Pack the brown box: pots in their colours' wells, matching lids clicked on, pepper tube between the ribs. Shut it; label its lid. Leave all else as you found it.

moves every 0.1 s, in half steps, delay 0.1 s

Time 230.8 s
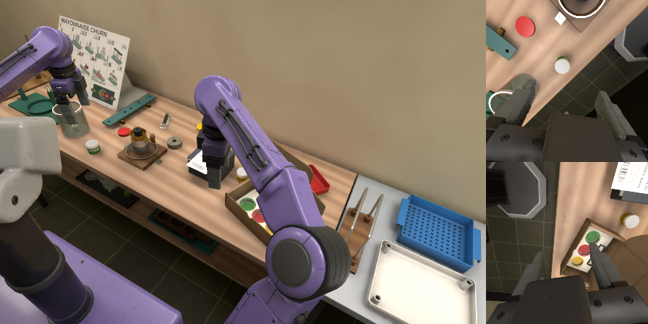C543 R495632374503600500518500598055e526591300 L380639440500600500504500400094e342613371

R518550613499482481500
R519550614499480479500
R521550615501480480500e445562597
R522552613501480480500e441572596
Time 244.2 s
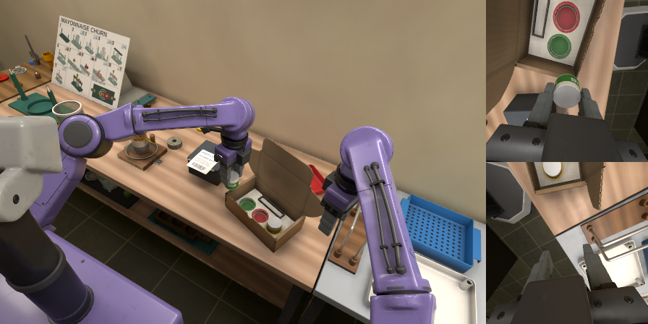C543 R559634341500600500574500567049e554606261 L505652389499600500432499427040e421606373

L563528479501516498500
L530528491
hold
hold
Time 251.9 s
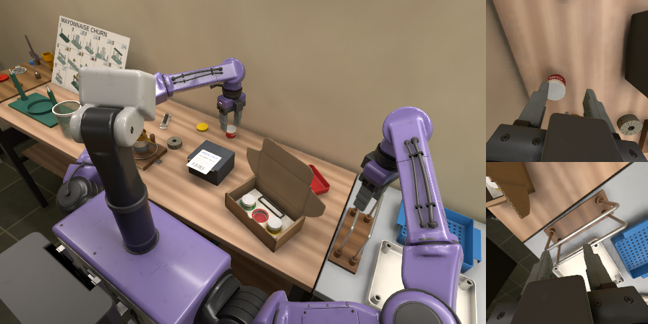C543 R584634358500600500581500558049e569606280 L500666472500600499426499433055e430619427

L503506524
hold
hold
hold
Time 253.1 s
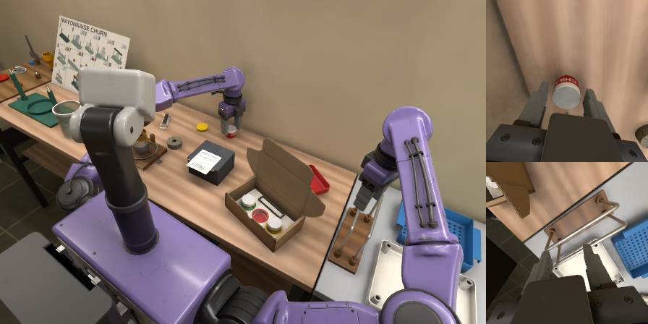C543 R584634357500600500581500558049e569606280 L500675475500600500426500433055e431623428

hold
hold
L500498500500500500483
hold
hold
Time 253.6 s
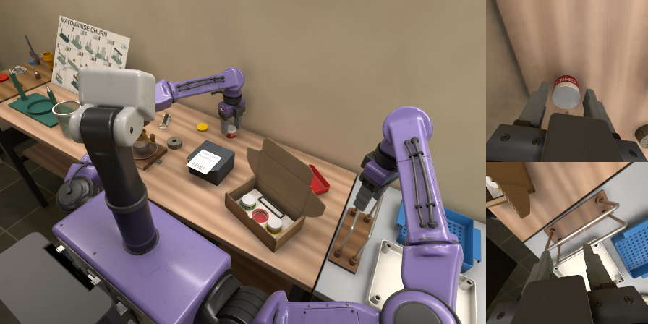C543 R584634357500600500581500558049e569606280 L500675475500600500426500433055e430623428

L500500500
hold
hold
L500496500
L500476500
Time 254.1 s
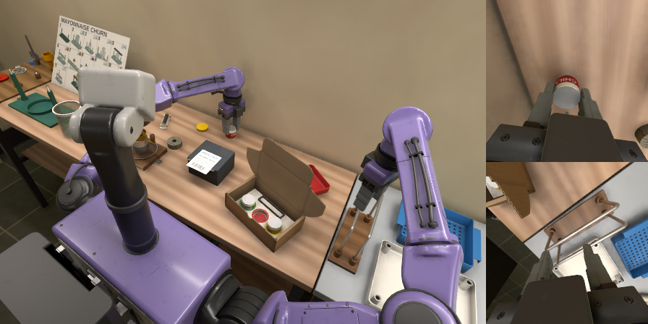C543 R584634357500600500581500558049e569606280 L500674475500600500426500433040e430623428

L500450500
L500426500
L499418497
L500418491
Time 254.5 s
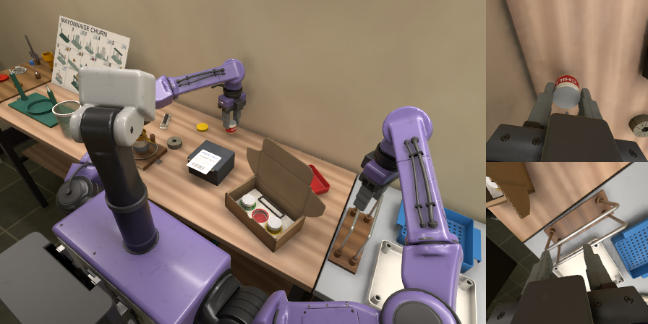C543 R584634358500600500581500558049e569606280 L500666475500600500426500433040e432621427

L499424477
L498438447e476464490
L497456415e449458494
L497474390e435458495
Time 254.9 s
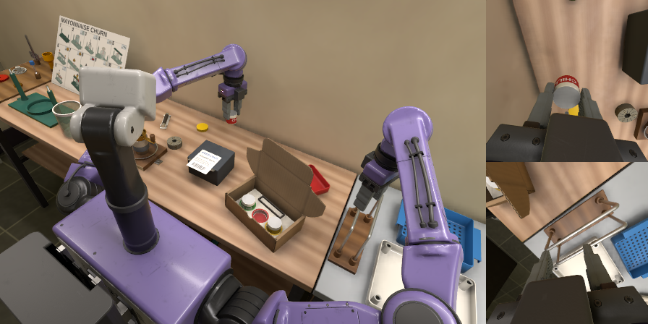C543 R584634358500600500581500558049e569606280 L500653467500600500426500433040e430613423

L494488377
L495498371
L496500369
L496500369
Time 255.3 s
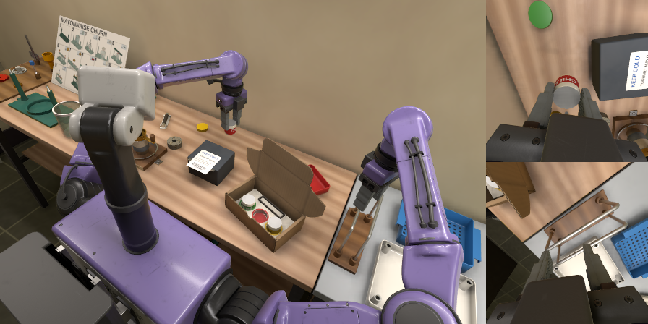C543 R584634358500600500581500558049e569606280 L500651448500600501426501433040e421608422

L496500369e473472482
L496500369e481474481
L498500370e489474478
L504502371e500472473
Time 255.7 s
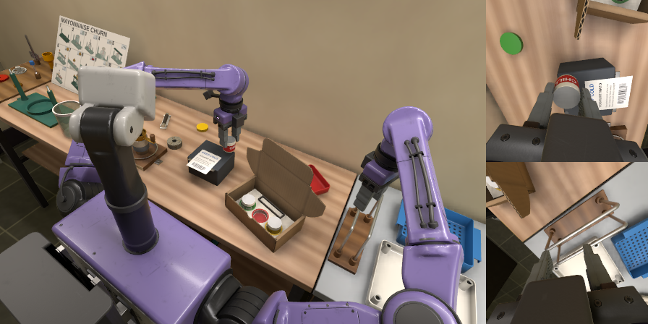C543 R584634357500600500581500558049e569606280 L499651426500600501426501433040e416602419

L515504372
L529506375
L544508381
L561512388e572482461
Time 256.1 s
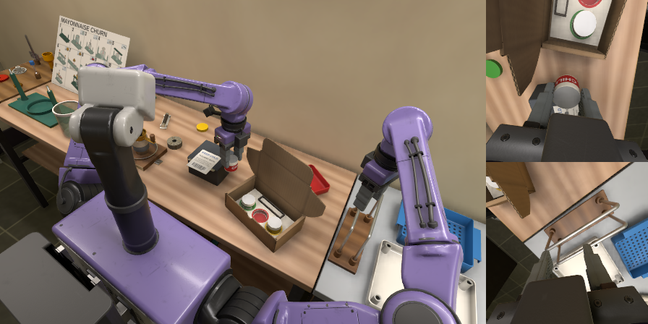C543 R584633357500600500581500558049e569606280 L504652401500600500426500433040e421596411

L573514396e585490459
L581516402e591498455
L582516408e591502451
L572514423e580506456
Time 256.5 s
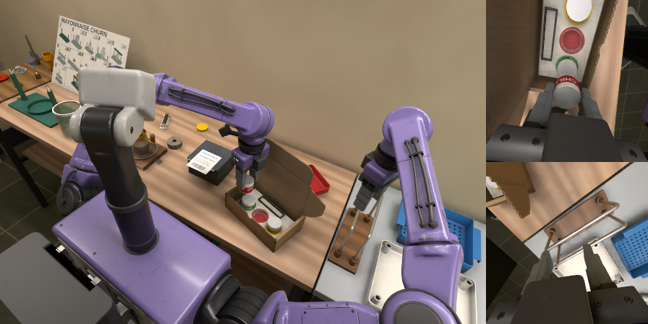C543 R584634357500600500581500558049e569606280 L515654386499600500426500433040e432594406

L557510439e562508463
L535506464
L516502483
hold
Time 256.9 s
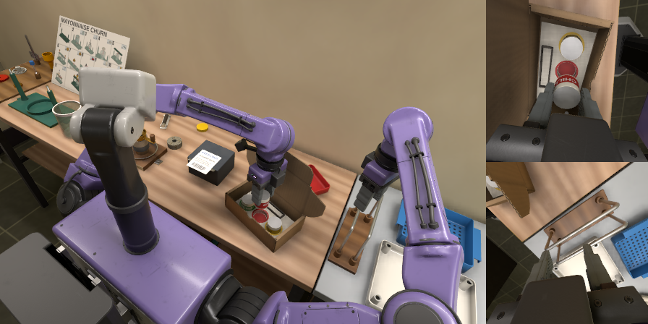C543 R585634357500600500581500558049e569606280 L525656376500600500426500433040e444595398

hold
hold
L500520500
L501544498
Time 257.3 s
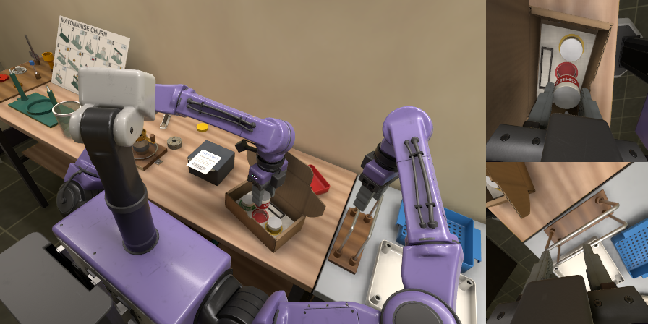C543 R584634357500600500581500558049e569606280 L525656376500600500426500433040e444595399

L500562500
L500564500
L500552500
L498542499
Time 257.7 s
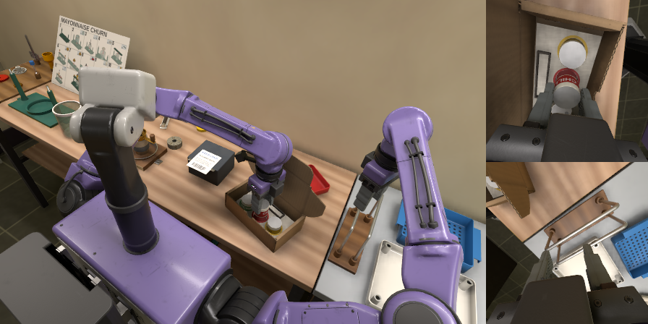C543 R584634358500600500581500558049e569606280 L525668376500600500426500433040e446598400

L498532499
L500528500e506512510
L500518500
L500510500
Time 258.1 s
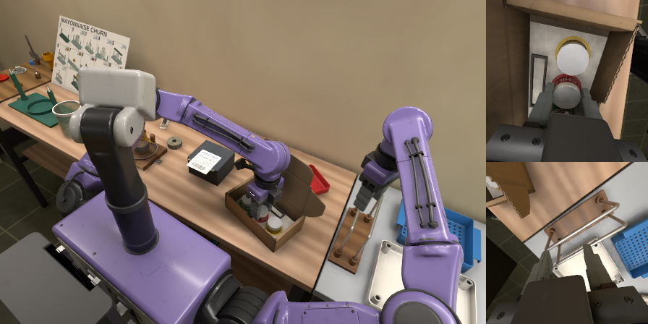C543 R584634357500600500581500558049e569606280 L525673375500600500426500433040e447600402

hold
hold
hold
L500502500500500500510
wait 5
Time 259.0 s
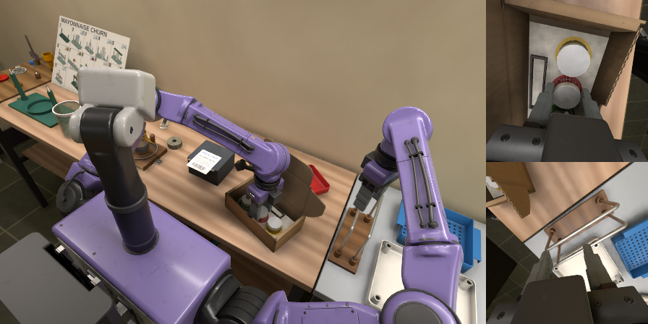C543 R584634357500600500581500558049e569606280 L525673376500600500426500433045e448600402

L498496499
L497468501
L492438507
L473422531
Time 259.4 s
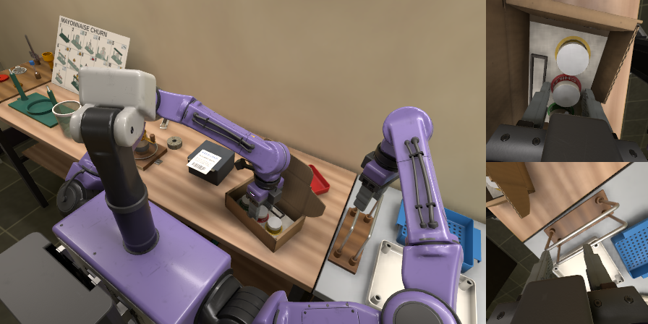C543 R584634357500600500581500558049e569606280 L525671376500600500426500433050e447599402

L451426555
L427452579e415488546
L415476593e406500555
L409494601e401510556
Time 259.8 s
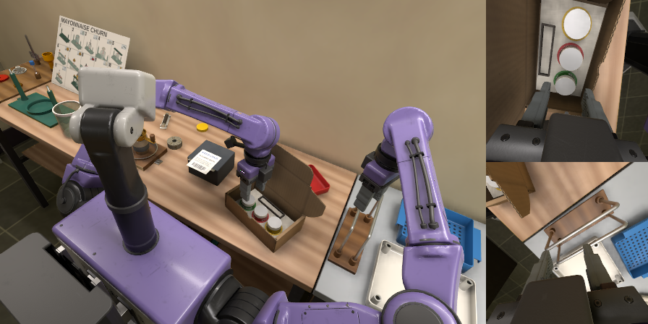C543 R584634357500600500581500558049e569606280 L516659385501600500426501433050e437595404

L408498603e397514550
L406498602e398518544
L410498602e404522538
L429500610e424528533
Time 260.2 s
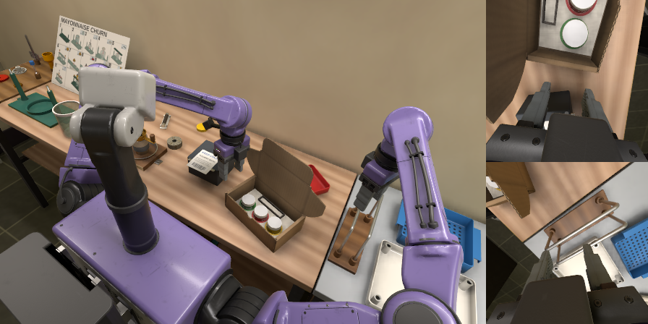C543 R584634357500600500581500558049e569606280 L498658405501600500426501433050e414598415

L459500616e456530529
L510500614e511526522
L559500603e562520515
L595500586e601520505
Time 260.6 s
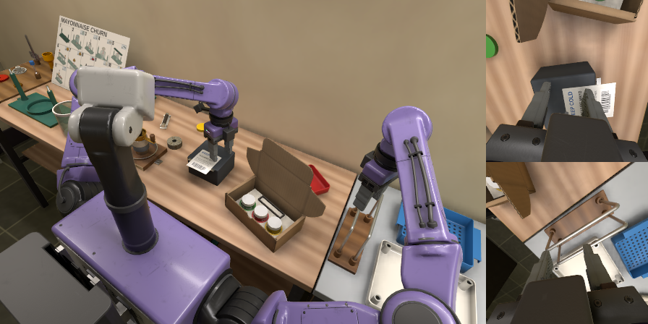C543 R584633358500600500581500558049e569606280 L496658424500600499426500433050e412603419

L613500573e621524498
L620500565e631532487
L621502563e637542479
L615522560
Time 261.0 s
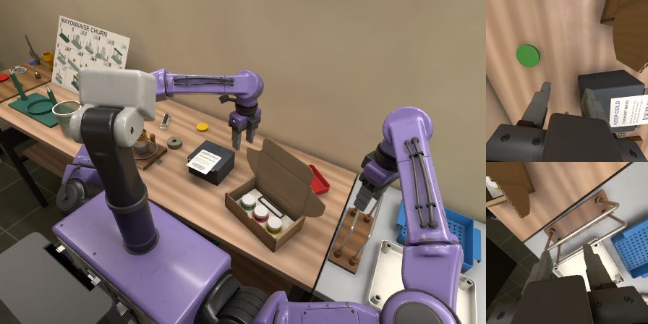C543 R584634357500600500581500558049e569606280 L516658437499600499426499433050e435608418

L603542554
L571562537
L539566520
L514548507
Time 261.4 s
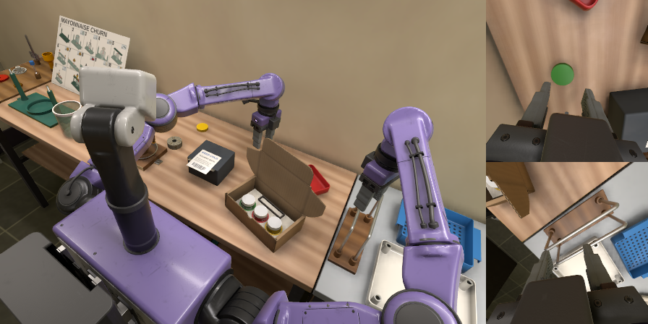C543 R585634357500600500581500558049e569606280 L530666445499600499426499433050e452619415

hold
hold
hold
L502524501500500500512
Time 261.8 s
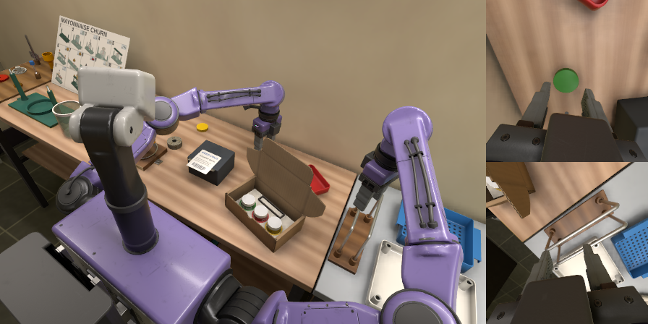C543 R584634357500600500581500558049e569606280 L530669445500600500426500433050e452620415

L499548502
L499564502
L499560502
L500540500
